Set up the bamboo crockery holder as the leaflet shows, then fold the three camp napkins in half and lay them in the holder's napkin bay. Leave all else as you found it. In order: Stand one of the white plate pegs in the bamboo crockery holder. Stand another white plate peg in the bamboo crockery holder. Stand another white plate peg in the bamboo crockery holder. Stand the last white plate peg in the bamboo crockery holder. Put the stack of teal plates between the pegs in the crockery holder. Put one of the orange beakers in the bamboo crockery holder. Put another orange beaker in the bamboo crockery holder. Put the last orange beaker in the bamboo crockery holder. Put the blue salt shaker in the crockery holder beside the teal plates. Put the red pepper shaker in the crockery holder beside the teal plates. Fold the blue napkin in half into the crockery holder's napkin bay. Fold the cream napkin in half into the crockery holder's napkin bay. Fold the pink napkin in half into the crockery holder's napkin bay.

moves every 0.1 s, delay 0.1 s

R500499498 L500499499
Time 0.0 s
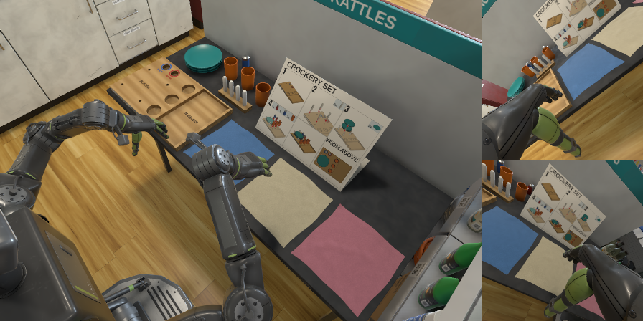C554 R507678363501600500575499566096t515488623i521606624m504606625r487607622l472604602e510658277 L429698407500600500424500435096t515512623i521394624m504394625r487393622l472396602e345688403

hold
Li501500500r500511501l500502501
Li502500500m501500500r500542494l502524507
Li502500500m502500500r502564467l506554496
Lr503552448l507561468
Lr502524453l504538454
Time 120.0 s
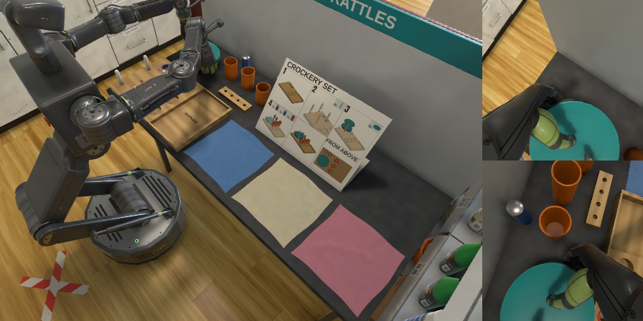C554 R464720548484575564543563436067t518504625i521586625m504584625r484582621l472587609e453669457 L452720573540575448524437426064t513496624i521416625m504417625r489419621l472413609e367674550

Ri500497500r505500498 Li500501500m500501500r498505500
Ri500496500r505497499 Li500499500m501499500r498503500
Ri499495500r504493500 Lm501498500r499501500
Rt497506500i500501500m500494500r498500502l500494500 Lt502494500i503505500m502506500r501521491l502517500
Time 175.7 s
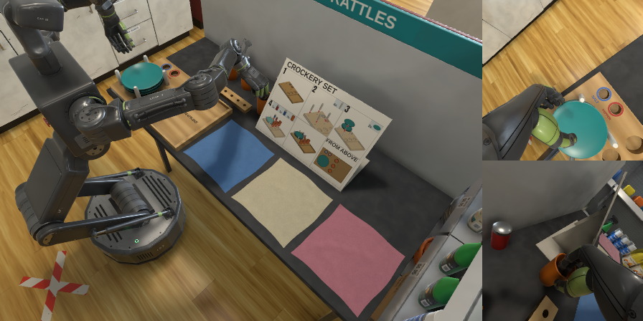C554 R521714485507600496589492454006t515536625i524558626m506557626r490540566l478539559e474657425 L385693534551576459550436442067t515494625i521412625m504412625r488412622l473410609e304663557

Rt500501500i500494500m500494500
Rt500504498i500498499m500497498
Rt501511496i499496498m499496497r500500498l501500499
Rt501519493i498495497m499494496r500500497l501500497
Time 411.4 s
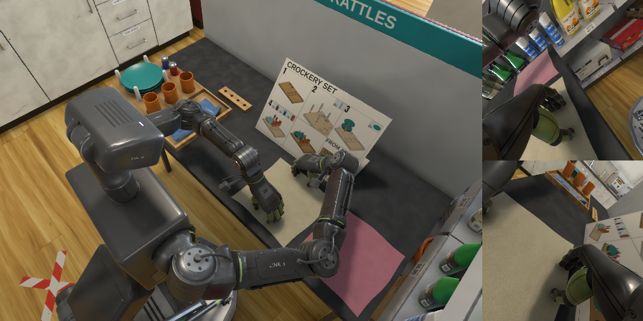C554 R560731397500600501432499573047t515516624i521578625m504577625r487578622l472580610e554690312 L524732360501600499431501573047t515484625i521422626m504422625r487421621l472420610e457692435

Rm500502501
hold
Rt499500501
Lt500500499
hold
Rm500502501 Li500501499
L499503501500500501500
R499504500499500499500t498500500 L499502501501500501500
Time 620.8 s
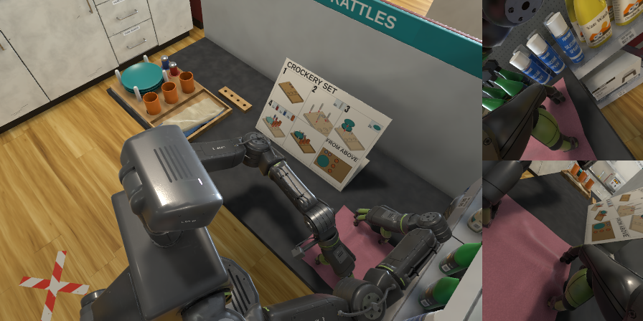C554 R609731348499600501431499573071t515504624i524588625m507593625r490540566l479539559e572681286 L573732313502600499431502572075t515500624i524413625m506408625r490460566l478461560e515688395

R498502499500500500500t501519499i500492500r500500497 Ll501500497
Ri500494499m500494499r500500497l501501497 L499502500t501480498m500507499r500500497l501500497
Rt500506499i500495499m500495499 Li500506499m500506500r500500497
Rt500503500i500496500m500496500r500500497 Li500506499m500505500l500500498
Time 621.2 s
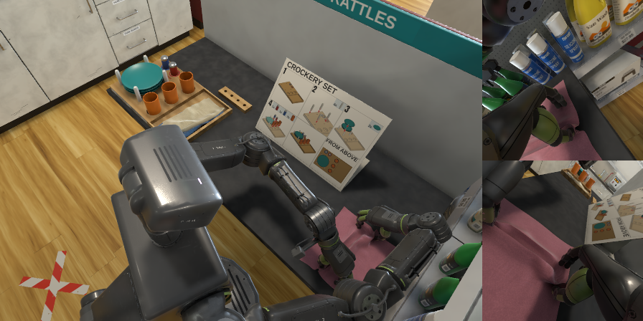C554 R609731348500600501431500573043t515521624i523577625m506580624r490540562l479540556e572682285 L573732313501600499431502572040t516478623i523425625m506421624r491460562l479461556e515688395

R497502501t500501500r500501497l500500498 Lt500501501r500500497l500500498
Rm500499501r500501498l500501499 Lm500502501l500500498
Rt500502500i500498500m500498500r500502499 Lt500501501i500505500m500502501r499499498l500499498
Lt500500501m500503500
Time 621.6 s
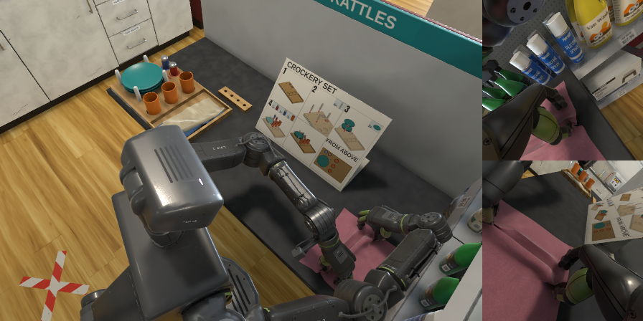C554 R609731348500600501431500573040t515521624i523574625m506577625r490541559l479540553e572682285 L573732313502600499431502572033t515475623i523429624m506425625r491460559l479460554e515688396

Rt500501500i501500500m500501500r499500501l500500501 Lt500503501i501500501m500501500r499499500l500499500
Rt500492501i501509501m500508501r499500502l501499502 Lt500513502i501489502m500492501r500500503l500500502
Rt500481501i500519501m500517501l500499504 Lt500524501i501477501m500480501r500500504l500501504
R498502500t500476500i500521500m500519500r500498504l500500503 Lt500526501i500474500m500478500l500501502
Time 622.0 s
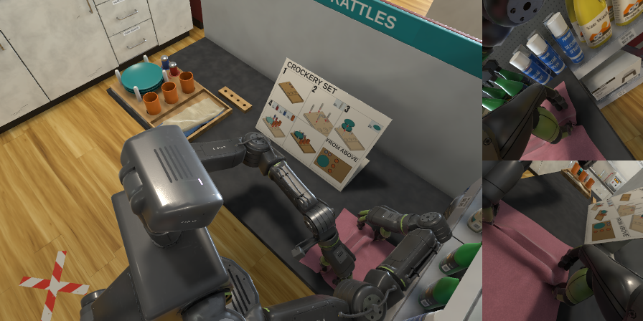C554 R609731348500600501431499573044t515520624i524577626m506580625r490541560l479540555e572682285 L573732313502600499431502572038t515477624i524427626m506422626r490460560l478459554e515688395

Rt500475499i500519498m500517499l500500503 Lt500527499i500477498r500500502l500500502
Rt499478498i500508499r500499503 Lt500524498i500490499r500500502l500500502
Rt500483497i500502500m500502500r500500502 Lt501521497i500498500r500500502
Rt500488497l500499501 Lt501515496r500500502
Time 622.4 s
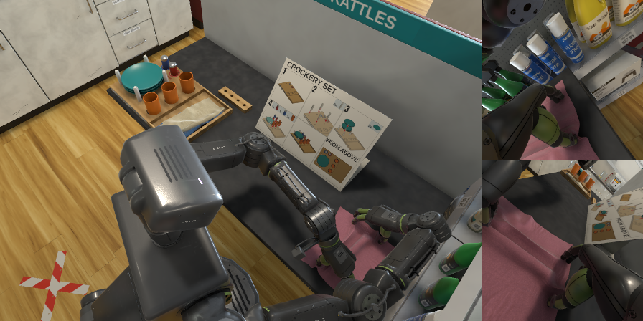C554 R609731348500600501431499573085t515498625i524598625m506598625r490539564l479540558e572682285 L573732312502600499431502572082t515500625i524401625m506404625r490460563l478460557e515688395

Rr500501502 Lt501506498i500501500m500501500r500500503l501501502
Rt500504501 Lt500491502i500503500m500504500r500500501l501501501
R498502500t500508502m501499501 L499502501t500481504i500506501m500508500r500499498l501500498
Rt500509502m501498501 Lt500481503i500506501r500500497
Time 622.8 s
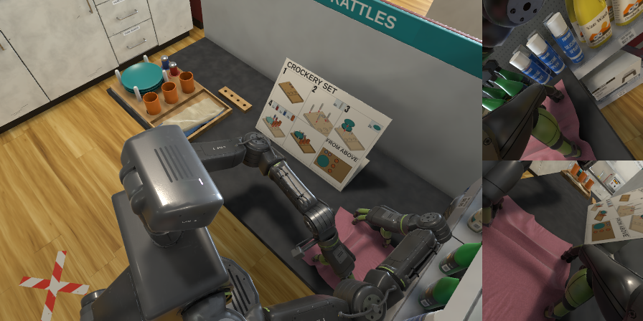C554 R609731348499600502431498573093t515490623i524597626m506598625r490540566l478539559e572682285 L573732313502600499431502572091t515510623i524404625m506403625r490460565l479461559e515689396

Lt500486503m500506501r500500497
R499503499t500504501 Lt500491501i500502500r500500497l501499498
Rt500504501m500499501 L499503500t500494501i500501500m500500501l501500498
Lt500496500i500499500m500499500r500500497l500500498
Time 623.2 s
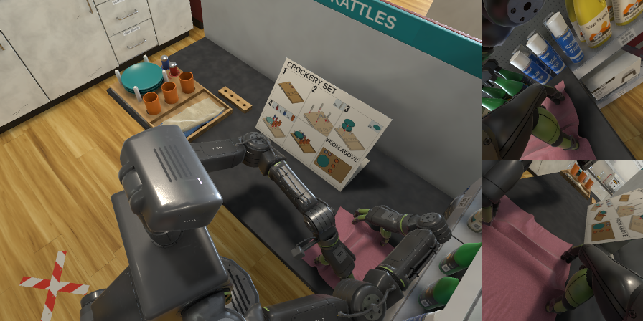C554 R609731348499600502431498573088t515495624i524597626m506598625r490540566l478539559e572682285 L573732313502600499431502572079t515502625i524408626m506409625r490459561l479460556e515688396

Rm500498501 Lt500498500r500499499l500500499
Rt500504501 Lr500499500
Lt500498500r500500502l500500501
Rt499504501 Lt500499500i500499499r500500503l500500502
R498502500t499503501m500499501 L499502501m500498500l500500503
R497502500498500499500t500506501i500498500m500497500r500500499 L499501501499500499500m500499500r500500502
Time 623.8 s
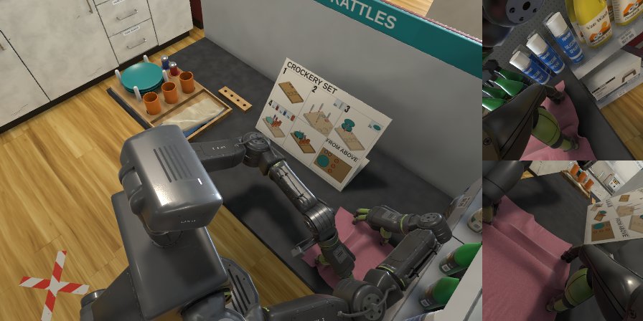C554 R609731348499600502431498573087t515496625i524597626m506598625r490540566l478539559e572682285 L573732313502600499431502572080t515503624i524407626m506409625r490459562l479460556e515688396

R497501500497500498500t500511501i500496501m500495500r500500497l501500497 L498501501498500498500t500498500
R497501501497500498500t500514501i500494501m500493500 L497500503497500498500r500501501
R495501503496500498500t500509500m500494500r500500497 L494501505497500498500t500501500i500497500m500495500r500500502l500500501
R494501504496500498500t500502500r500500497l501501498 L492501506498500498500
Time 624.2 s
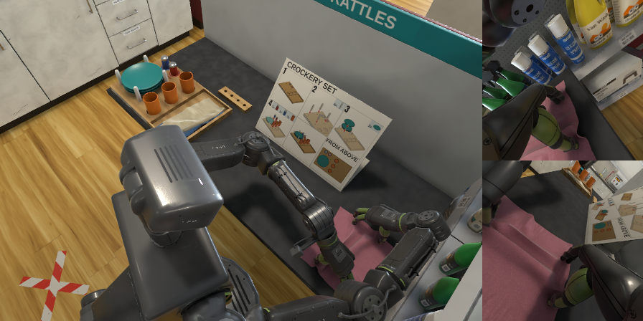C554 R609731349501600499431501573072t515507626i524593626m506595625r490540564l479539557e572682285 L573731313504600496431505572079t515501624i524406625m506408625r490460564l479460558e513690398

R494502504t500498499i500499499l501501498 L491502507499500498500i500497500r500500502l500500501
R493503505t500497499r500500497l500500498 L490503508t501506499m500498500
R492502506t500497499r500501498l500501498 L490503509t501508499l500501501
R492502507499499499500t500500499i500501500m500499501r500501499l500501500 L490503509t502509499
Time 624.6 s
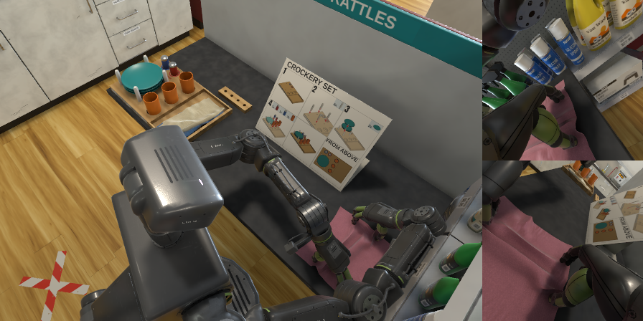C554 R607730350503600497432504573067t515507625i523587626m506589625r490540561l479540555e572682285 L570731315506600495431508572079t514498625i524403625m506404625r490460566l478460559e511690401

R491502507t500501500i500501500r500501501l500500501 L490503509t502511499l501501501
R491502507t500502500m500500501r500500502l500499503 L489503508
R492502507t500502500i501501499m501501500r500500502 L489503508t502509498
R492502508t500502500i501501500m501501500r500499502 L490503508t502508498
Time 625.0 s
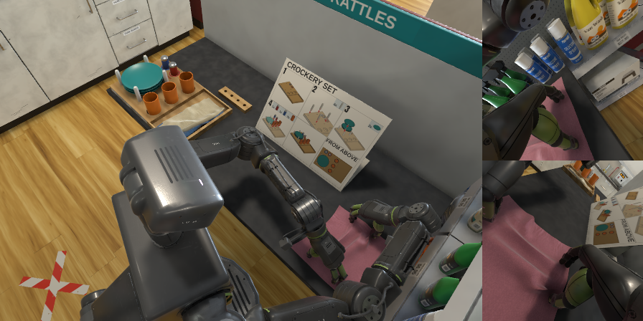C554 R605730352503600497431504572062t515507625i523584626m506584625r490541562l478540556e572683285 L566731318506600495431508572085t514503625i524403625m506403625r490460566l479461560e508691405

R492502507t500502500r500500502l501500502 L490503508
R492501507t500502500i500501500m500501501 L490502508
R492501507t500502500 L490502508
R492502507t500502500i500503500m500500501r500500501 L490502507t502505499
